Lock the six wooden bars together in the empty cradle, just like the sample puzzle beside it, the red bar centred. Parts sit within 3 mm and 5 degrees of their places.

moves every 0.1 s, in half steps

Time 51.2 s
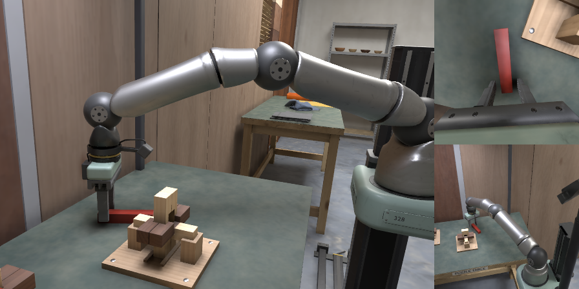C515 R443591420500600500508500400044e529504428

R500522500
hold
hold
hold
R500500500500500500460
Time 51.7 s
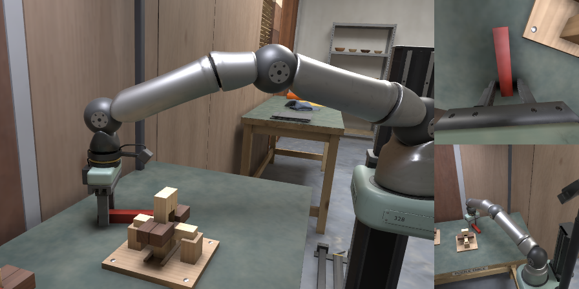C515 R443593420500600500508500400044e528505428

R500500500500500500460
R500500500500500500473
hold
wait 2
R500484500
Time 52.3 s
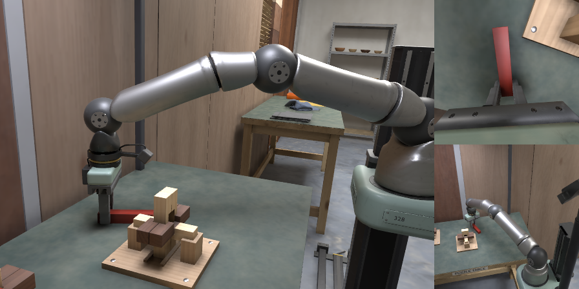C515 R443593420500600500508500400022e528505428

R500466498
R502442494500506500500
R501426486500514500500
R502418466500528500500
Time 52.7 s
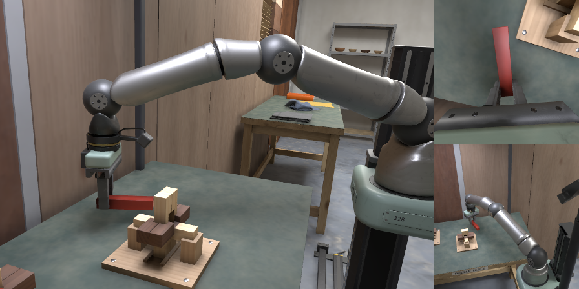C515 R443581419500600500503500400022e530500427

R503424446500540500500
R507448432500540500500
R509474430500534500500
R507494444500524500500
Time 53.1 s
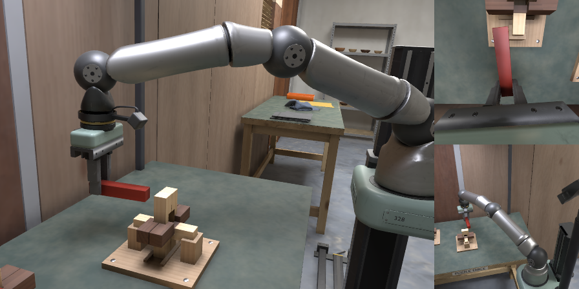C515 R444569405500600500474500403022e533497420

R508506466500514498500
R505506486
R502502496498502500500
hold
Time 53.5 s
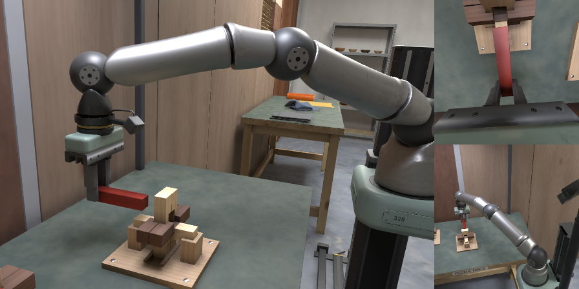C515 R445570400500600500468500405022e533498417

hold
hold
hold
R508514498
